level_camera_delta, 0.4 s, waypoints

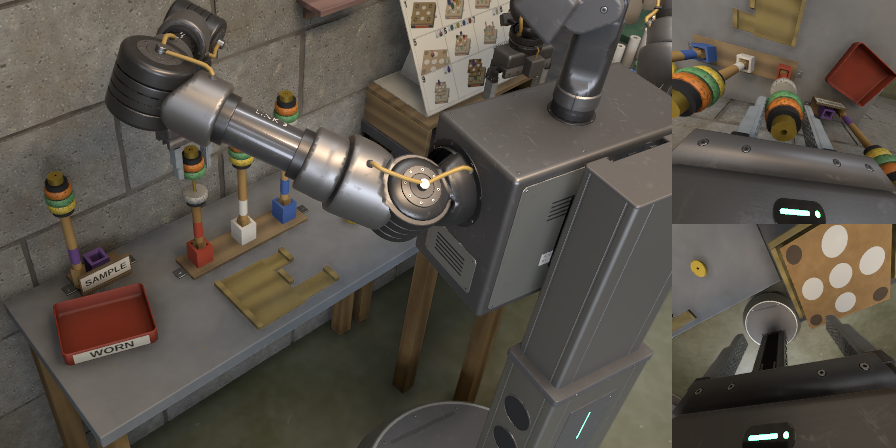R 399 805 1267, 0 100 0, 87 0 49, 110. L -214 873 1093, 0 100 0, -74 0 -67, 49. Base. Camera 1850, 4 68 74, 100 -6 0

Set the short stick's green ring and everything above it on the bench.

R500500500500500500500 L502468468500500500492 B500500500
